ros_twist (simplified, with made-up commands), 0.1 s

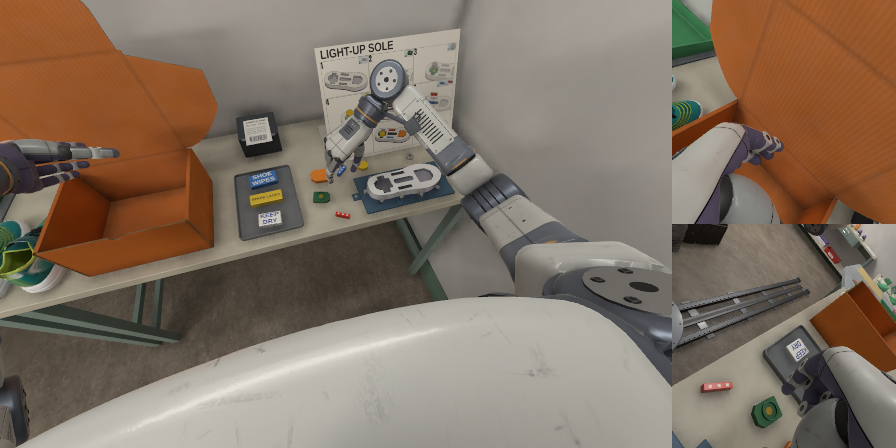R 526 -152 103, 5 7 -100, -33 94 5, 37, tips 15 11 125, 15 82 126, 6 44 74, -10 40 66, -22 39 60. L 559 306 260, 56 -62 -55, -59 -76 26, 96, tips 15 12 123, 21 -106 124, 4 -106 125, -13 -107 122, -28 -104 102. Base. Camera 116 -19 566, 50 -14 -86, -27 -96 0

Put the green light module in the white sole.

right_twist: {linear: {x: 0.034, y: 0.098, z: -0.032}, angular: {x: -0.25, y: -0.08, z: 1.49}}
right_gripper: {position: 0.037}
right_thumb: {thumb_x: 0.000, thumb_y: 0.000, thumb_z: 0.000}
right_index: {index_x: 0.000, index_y: 0.000, index_z: 0.000}
right_middle: {middle_x: 0.000, middle_y: 0.000, middle_z: 0.000}
right_ring: {ring_x: 0.000, ring_y: 0.000, ring_z: 0.000}
right_little: {little_x: 0.000, little_y: 0.000, little_z: 0.000}
left_twist: {linear: {x: 0.000, y: 0.000, z: 0.000}, angular: {x: 0.00, y: 0.00, z: 0.00}}
left_gripper: {position: 0.096}
left_thumb: {thumb_x: 0.000, thumb_y: 0.000, thumb_z: 0.000}
left_index: {index_x: 0.000, index_y: 0.000, index_z: 0.000}
left_middle: {middle_x: 0.000, middle_y: 0.000, middle_z: 0.000}
left_ring: {ring_x: 0.000, ring_y: 0.000, ring_z: 0.000}
left_little: {little_x: 0.000, little_y: 0.000, little_z: 0.000}
cmd_vel: {linear: {x: 0.000, y: 0.000}, angular: {z: 0.00}}
